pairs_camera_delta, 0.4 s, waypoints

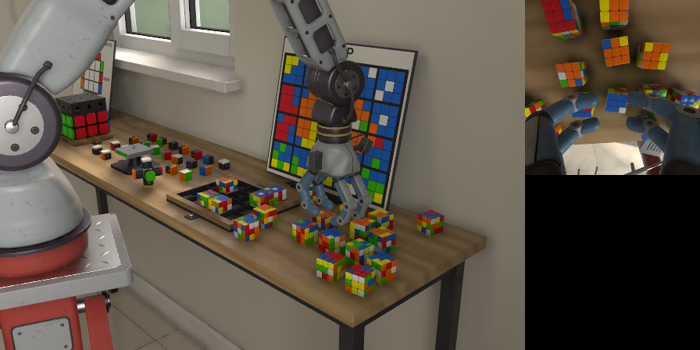R 126 78 1080, 2 94 34, 62 26 -74, 34, tips 18 -25 130, 18 25 131, -18 25 131, -18 -25 131. Base. Camera 1286, -2 -94 -34

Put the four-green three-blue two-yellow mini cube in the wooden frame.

position x=+43 y=+29 z=-49 rotation rx=+0.1 ry=+1.5 rz=+0.1 grip=-1 thumb thumb_x=+0 thumb_y=+0 thumb_z=+0 index index_x=+0 index_y=-1 index_z=+0 middle middle_x=+0 middle_y=+1 middle_z=+0 ring ring_x=+0 ring_y=-1 ring_z=+0
